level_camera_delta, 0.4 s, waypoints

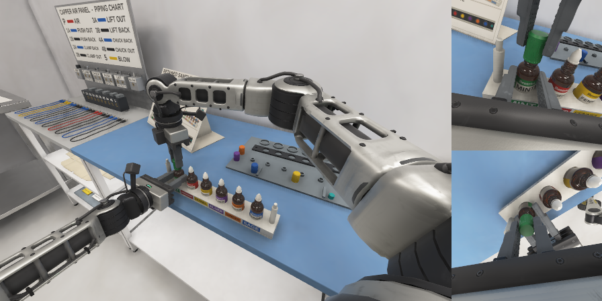R -145 320 434, 0 100 0, 60 0 -80, 22. L -148 377 430, 50 18 85, 86 1 -51, 32. Base. Camera 423, 0 55 84, 100 0 0

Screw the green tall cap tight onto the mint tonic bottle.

R500503500500565500478 L500500500500500500469 B500500500
